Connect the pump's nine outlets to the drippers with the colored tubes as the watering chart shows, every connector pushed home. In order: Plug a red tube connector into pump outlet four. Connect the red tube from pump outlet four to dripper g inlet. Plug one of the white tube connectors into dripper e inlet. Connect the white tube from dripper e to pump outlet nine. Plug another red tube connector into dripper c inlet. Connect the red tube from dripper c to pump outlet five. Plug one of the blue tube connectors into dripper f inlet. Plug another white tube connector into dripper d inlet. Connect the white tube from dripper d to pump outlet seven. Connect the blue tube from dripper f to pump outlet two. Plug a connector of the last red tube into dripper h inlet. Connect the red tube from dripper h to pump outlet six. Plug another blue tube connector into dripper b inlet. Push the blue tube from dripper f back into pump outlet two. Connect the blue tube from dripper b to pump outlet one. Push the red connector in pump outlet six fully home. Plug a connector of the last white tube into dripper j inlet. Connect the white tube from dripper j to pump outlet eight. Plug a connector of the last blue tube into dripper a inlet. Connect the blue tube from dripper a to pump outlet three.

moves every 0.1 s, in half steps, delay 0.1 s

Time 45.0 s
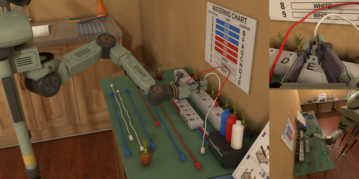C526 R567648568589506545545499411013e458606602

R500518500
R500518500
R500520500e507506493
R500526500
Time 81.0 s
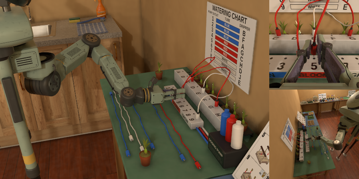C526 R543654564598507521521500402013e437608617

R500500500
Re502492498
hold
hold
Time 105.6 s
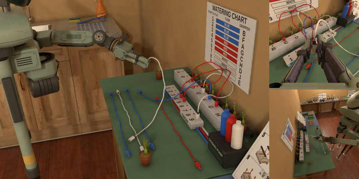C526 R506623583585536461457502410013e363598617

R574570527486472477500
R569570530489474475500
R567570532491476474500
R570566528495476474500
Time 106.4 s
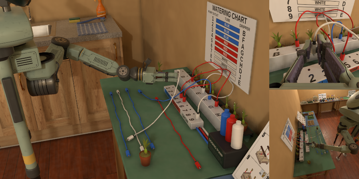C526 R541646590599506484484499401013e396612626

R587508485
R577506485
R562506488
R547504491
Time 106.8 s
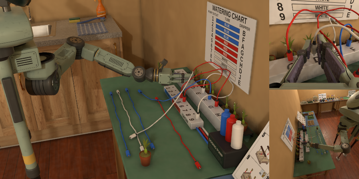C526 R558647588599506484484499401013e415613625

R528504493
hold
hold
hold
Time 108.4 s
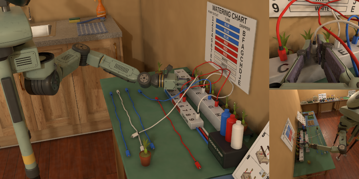C526 R563653587599504485485500401013e422622623

R502508500
R502496500
R502494500
hold
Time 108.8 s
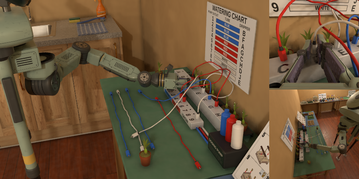C526 R563653587599506485485500401013e422619623

hold
R500498500500500498514
R500500500500500498511
hold
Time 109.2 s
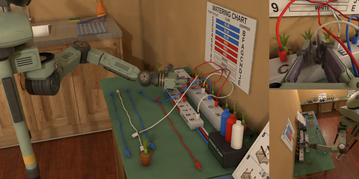C526 R563653587599506484484500401016e422618623

R496502501
R481494504
R460486506
R439486508
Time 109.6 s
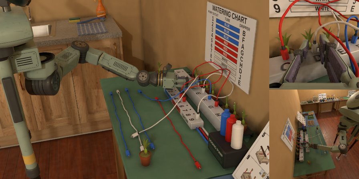C526 R562652587599506485485500401024e420618624

R424492513
R411496515
R399494516e396498508
R403492515498496500500e400490502
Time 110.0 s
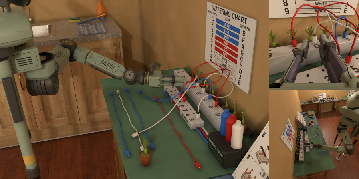C526 R545650590599506485485500401024e405615626

R412492513498492500500e417476495
R441490498494480499500e466448495
R472488486492470500500e528430491
R493496472491464504500
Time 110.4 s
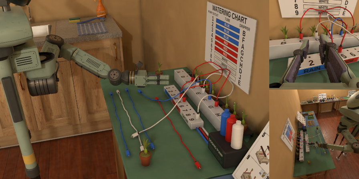C526 R527648591600505495495497400024e389609626

R499500463488464510500
R503502456487466514500
R506504450487466516500
R505506444486468520500
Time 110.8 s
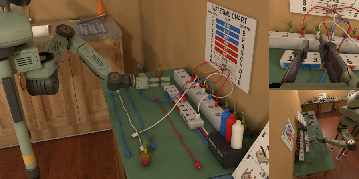C526 R527647583597513520521489403024e404597624

R504506440485472523500
R499506434485476525500e586504479
R492506429484480529500e580514476
R482508429483484531500e568504475
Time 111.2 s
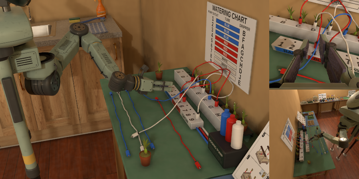C526 R527649570588532535542484410024e425595619

R474504427483488533500
R464502427483494533500
R457500428483496535500
R451500429483498535500
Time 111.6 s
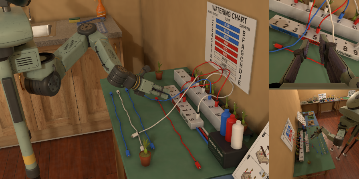C526 R520649554574557535552485416024e437594613

R449500428481500535500
R447500430481502533500
R447500430481502533500
R445500428483500535500e538498475
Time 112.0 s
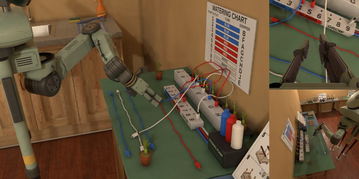C526 R509649539557578526555487417024e444593609

R449502430483500535500
R452502433483500535500e534496474
R454504436483500535500e532496472
R459504441483500535500e531506476
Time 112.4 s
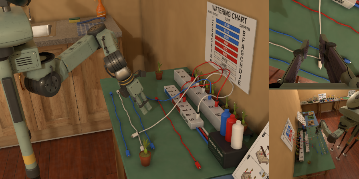C526 R498650525535592515557491419024e452593604

R466504446483500535500e531520480
R473506454483500535500
R475510460483500535500
R482512470483502535500
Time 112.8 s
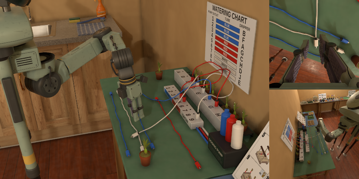C526 R490651513510599503559497419024e459596599

R489512482485504532500
R494508491490502520500
hold
R500500500500500500500
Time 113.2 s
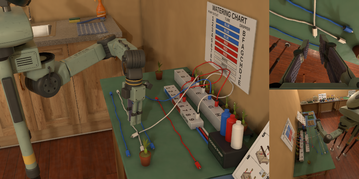C526 R488653510491599494558500418024e462605597

hold
R502504500500500498497
R507524506503498496500e497500504
R513544509505494495500e500506502
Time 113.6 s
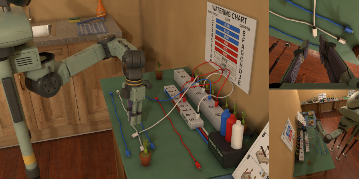C526 R488654510492600494558500418022e462605597

R514552509506494493500e499510504
R515548507504496493500
R509540504503496495500
R502534500
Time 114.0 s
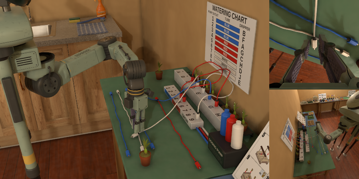C526 R491664512497600498561500421021e462607598

R500530500
R500524500
hold
R498512500500500500490
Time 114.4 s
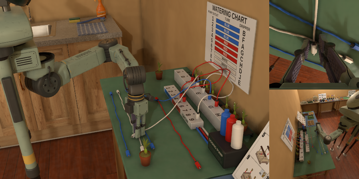C526 R491669512498600498561500421021e463610598

R500512500500502500490
R500512500500502502490
R500512500500500502500
R500512500500500502491
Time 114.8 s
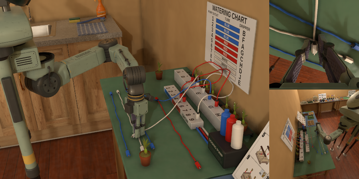C526 R491669512497600498561500421015e463610598

R498510500500500500493
R500510500500500500493
R500510500500500500493
hold
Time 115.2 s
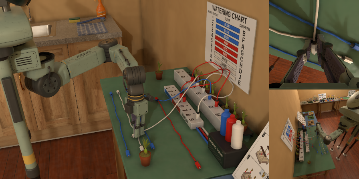C526 R491669512498600498561500421013e463610598

hold
R504492503504504489500
R507472507509508475500e492456498
R514458511513508468500
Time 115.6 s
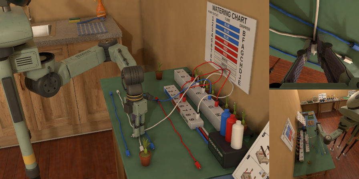C526 R492668512503600500560498420012e462609598

R522454515515508468500
R529458518515508468500
R534460523515508466500
R538464526515510466500
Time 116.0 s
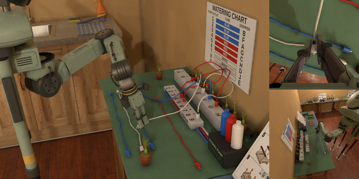C526 R497658516528596510554493416012e460598598

R543468527515510466500
R549472530513508466500
R551476533513508466500e476472509
R554482535513508466500
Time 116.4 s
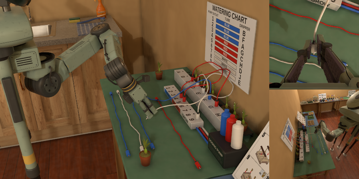C526 R507652522551584517546490412012e456592599

R554486533513508466500
R556490534513508466500e490526520
R554494533513508464500e493540523
R554500535515508464500e492530521
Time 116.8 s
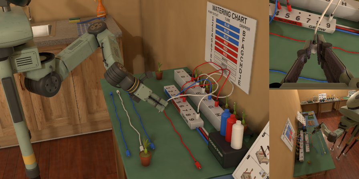C526 R518649529571567521538488408012e452591602

R550502535515510464500e487514516
R545506532515510466500
R539508530515508468500
R535508530517508469500
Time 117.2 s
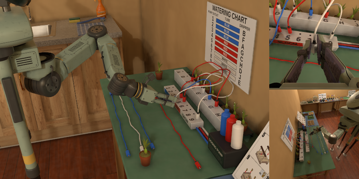C526 R529649537587544522529491405012e450596606

R534508525517510469500
R532510521515510466500
R533512519515510468500
R536512513511508474500
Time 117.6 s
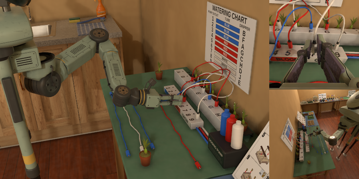C526 R536651542596519519520497402012e450600607

R543512509508508479500
R544514507504506489500
R541514508
R524510505500500500500e510502492
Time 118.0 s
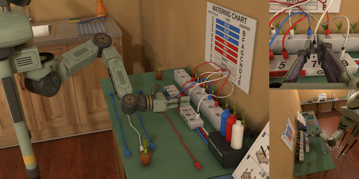C526 R544654544599506516516500401012e452606607

R508504502
hold
R500498500
R500500500
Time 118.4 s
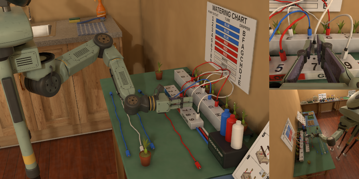C526 R547655545599506516516500401012e453606606

R496506507
R493510515
R496512511
R499514504
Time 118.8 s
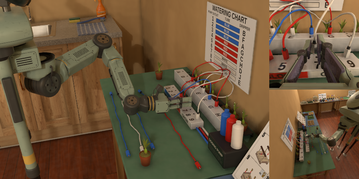C526 R547656547599506516516500401012e452607607

R500514502
R500512500
R500506500
hold
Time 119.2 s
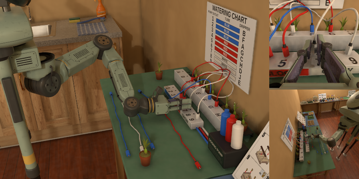C526 R547658547599505516516500401012e452609607

hold
R500496500
R500488498
R504488491
R505494485
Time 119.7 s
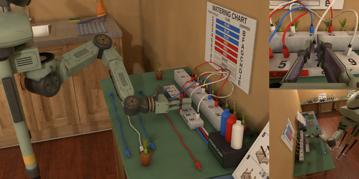C526 R547657547599506516516500401012e452608607

R504502489
R503506496
R500510500
R500514500
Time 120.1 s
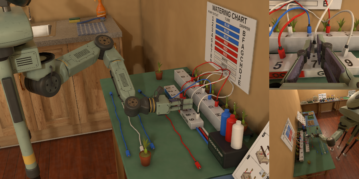C526 R547657545599506516516500401012e454608606

R500518500
R500522502
R500528502
R500532500
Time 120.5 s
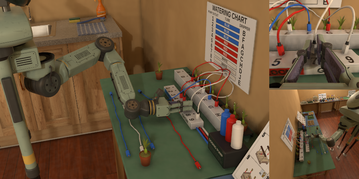C526 R547659544599505516516500401012e454611606

R502526500
hold
hold
R502510502
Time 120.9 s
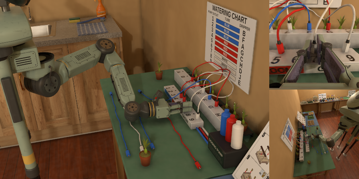C526 R547661544599503516516500401012e455613606

R502496500
R502494500
hold
hold
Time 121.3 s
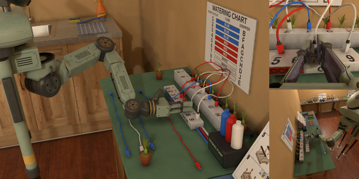C526 R547660544599507516516500401012e454611606

R500498500500500498515e502494498
R500500500500500498512
hold
R496502499
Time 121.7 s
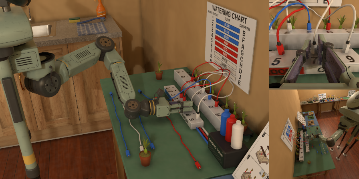C526 R547660545599506516516500401019e455610606

R480494498
R462486494
R458484494496508499500
R465484493492516498500
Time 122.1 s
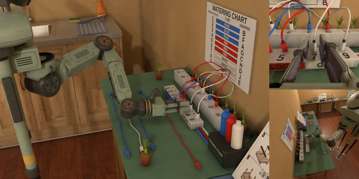C526 R542658543599506515515500401024e453609607

R475486493489524496500
R483486492484532497500
R486486491484536499500e436472534
R484482491485538501500
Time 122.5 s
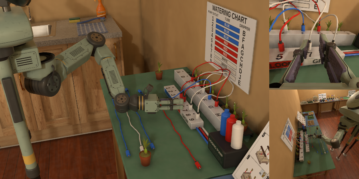C526 R537655542600505495496490401024e443606613

R482480488489538506500
R480476488490538508500
R478470485492536511500
R474466487495536513500
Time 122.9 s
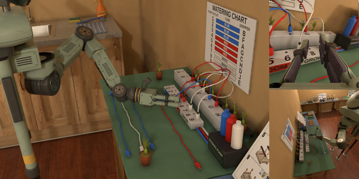C526 R533650539594507468470481407024e429599619

R472462486499536516500
R470458488501534516500
R465452491502532519500
R461448492506532522500
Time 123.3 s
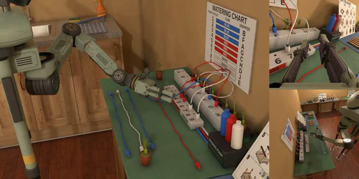C526 R526642536582517446450475417024e414595622

R456444497510530522500
R453440501512530523500
R446436505512528523500
R441434510514528523500
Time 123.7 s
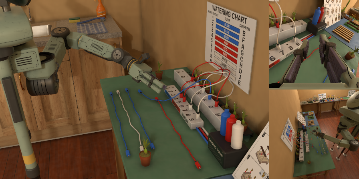C526 R516630536564535432438471427024e401599624

R435434517516526522500
R431434527516526522500
R426440542518528522500
R428448555520528520500
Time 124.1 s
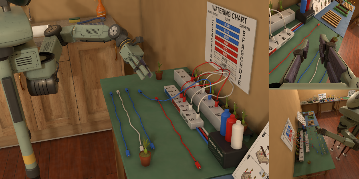C526 R502616541544553427430468435024e395596624

R429460569521528517500
R435474579523526515500
R447494591526526513500e491480492
R460512596526526513500e501482494
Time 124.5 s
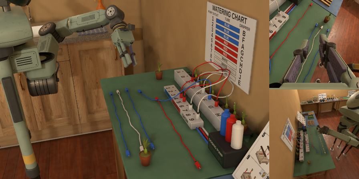C526 R487609557523569432423470444024e390593622

R474530597528524512500e513486497
R488544600531524508500e519488498
R501558594533522509500
R510564590535518507500
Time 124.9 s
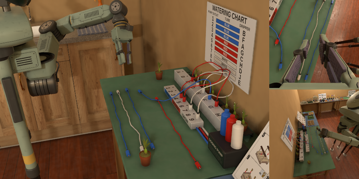C526 R482617578507584445416475452024e391590622

R520570584536516505500
R525574579536516505500
R532576574538514506500
R535578568538512504500
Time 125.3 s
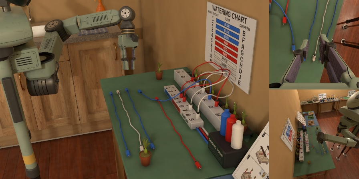C526 R485632596497595468412482456024e398590622

R537576559539510500500
R537570550539508500500
R532564541539504498500
R527552528538500495500
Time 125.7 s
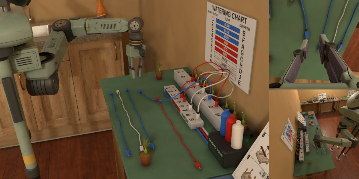C526 R492647608493600495409492458024e406589621

R516530513524500495500e511500498
R507510504e502506502
R502502500502500498500e500504502
hold
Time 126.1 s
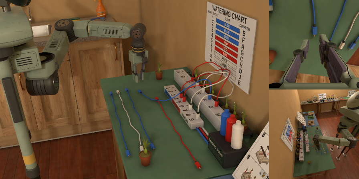C526 R495653611495599509409500458024e409589621

hold
R504524491496500497497
R507546483493502496500
R508554479491502496500
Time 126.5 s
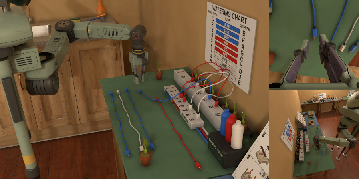C526 R495656610497600508409500458021e409590621

R508548481491502496500
R504542489
R503534496
R500528498
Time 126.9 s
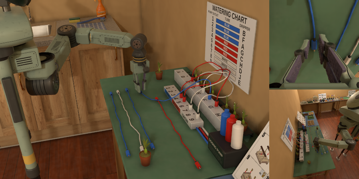C526 R497666607498600503409500459021e410597623

R500524500
R500514500
hold
R500506500500500500479
hold
